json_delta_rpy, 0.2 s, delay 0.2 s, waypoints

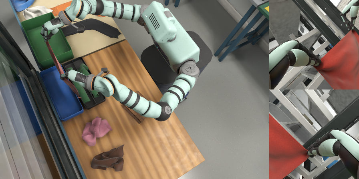R 741 -174 1143, 54 -1 -84, 84 0 54, 0, tips 15 38 105, 19 43 106, 6 37 105. L 742 45 1141, 50 -52 -69, -57 41 -72, 0, tips 11 -40 104, 18 -39 104, 3 -41 107. Base. Camera 741 506 1938, -27 -31 -91, -87 49 8

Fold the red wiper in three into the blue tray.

{"right": {"position": {"x": 0.2, "y": 0.1, "z": 0.0}, "rotation": {"roll": 0.3, "pitch": 0.0, "yaw": 0.2}, "thumb": {"thumb_x": 0.6, "thumb_y": 24.5, "thumb_z": -11.0}, "index": {"index_x": -4.0, "index_y": -18.9, "index_z": -9.0}, "middle": {"middle_x": -1.7, "middle_y": -5.8, "middle_z": -3.5}}, "left": {"position": {"x": 0.2, "y": 1.6, "z": 0.5}, "thumb": {"thumb_x": 3.8, "thumb_y": -22.5, "thumb_z": -9.9}, "index": {"index_x": -3.2, "index_y": 13.8, "index_z": -6.6}, "middle": {"middle_x": 0.8, "middle_y": 10.9, "middle_z": -5.8}}, "base": {"forward": 0.2, "left": -0.7, "turn_left": 0.0}}
